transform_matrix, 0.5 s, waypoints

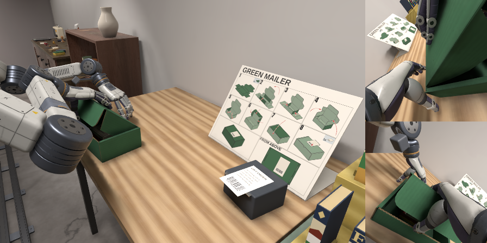R 477 -49 918, 27 2 -96, 96 9 27, 96, tips 16 -9 123, 21 107 124, 4 107 125, -13 107 122, -28 103 103. L 595 25 848, 3 -8 -100, -35 93 -9, 96, tips 15 11 123, 24 -106 124, 4 -104 125, -13 -104 122, -28 -103 103. Base. Camera 209 -900 1293, 56 70 -44, 78 -63 0
right matrix: -0.093 0.957 0.274 0.477 0.996 0.090 0.022 -0.049 -0.003 0.275 -0.961 0.918; gripper: 0.096; thumb: 0.016 -0.009 0.123; index: 0.021 0.107 0.124; middle: 0.004 0.107 0.125; ring: -0.013 0.107 0.122; little: -0.028 0.103 0.103
left matrix: -0.938 -0.346 0.027 0.595 -0.347 0.934 -0.083 0.025 0.004 -0.087 -0.996 0.848; gripper: 0.096; thumb: 0.015 0.011 0.123; index: 0.024 -0.106 0.124; middle: 0.004 -0.104 0.125; ring: -0.013 -0.104 0.122; little: -0.028 -0.103 0.103
base: 0.000 0.000 0.000

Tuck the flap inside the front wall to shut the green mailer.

right matrix: -0.098 0.971 0.219 0.454 0.995 0.097 0.015 -0.050 -0.007 0.219 -0.976 0.958; thumb: 0.016 -0.007 0.124; index: 0.020 0.105 0.125; middle: 0.004 0.105 0.125; little: -0.028 0.104 0.102
left matrix: -0.938 -0.345 0.028 0.595 -0.346 0.934 -0.083 0.026 0.002 -0.087 -0.996 0.848; thumb: 0.015 0.011 0.124; index: 0.022 -0.105 0.124; middle: 0.003 -0.104 0.126; little: -0.028 -0.103 0.104
